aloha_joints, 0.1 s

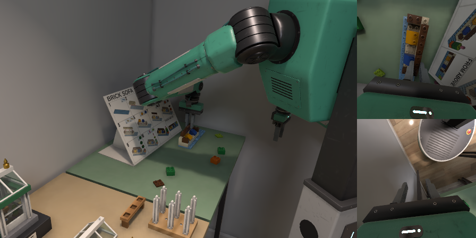R joints -5 22 -25 126 20 -111 5, 350 -197 83, -1 0 -100, -51 86 0, 50. L joints 52 29 -74 85 57 -83 8, 593 147 68, 0 0 -100, 70 71 0, 15. Torso joints 791. Base. Camera -521 694 608, 85 -37 -38, -37 -93 7
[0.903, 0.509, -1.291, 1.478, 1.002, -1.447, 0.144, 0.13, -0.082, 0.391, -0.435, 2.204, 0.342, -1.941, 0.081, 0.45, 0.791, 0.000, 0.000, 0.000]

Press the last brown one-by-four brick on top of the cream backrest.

[0.909, 0.509, -1.307, 1.479, 1.006, -1.437, 0.153, 0.07, -0.082, 0.391, -0.435, 2.202, 0.342, -1.940, 0.081, 0.45, 0.791, 0.000, 0.000, 0.000]
